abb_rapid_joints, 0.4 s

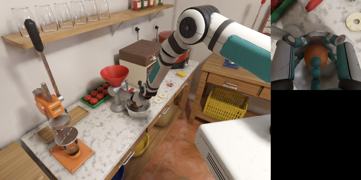R joints -28 68 88 -156 13 -34, 686 301 944, 57 19 -80, -62 -54 -57, 52, tips 0 -39 146, 39 -13 147, 26 33 150, 12 -17 93, -38 -14 150. Torso joints 938. Camera -75 423 1607, 80 -12 -59, -16 -99 -1
MoveAbsJ [-27.6,68.1,87.8,-156.0,13.5,-34.4], vmax, fine, tool0;
g_MoveTo 51.8;
Set_thumb [0.0,-39.1,146.5];
Set_index [38.9,-12.7,147.1];
Set_middle [25.9,33.1,150.4];
Set_ring [12.0,-16.6,93.4];
Set_little [-38.4,-13.6,149.8];
Set_torso [937.6];

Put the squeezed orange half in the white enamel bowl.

MoveAbsJ [-27.6,68.1,87.8,-156.2,13.6,-34.2], vmax, fine, tool0;
g_MoveTo 50.6;
Set_thumb [0.0,-39.2,146.5];
Set_index [36.8,-11.6,147.0];
Set_middle [28.9,38.2,150.4];
Set_ring [11.9,-16.6,93.5];
Set_little [-46.4,-15.6,149.8];
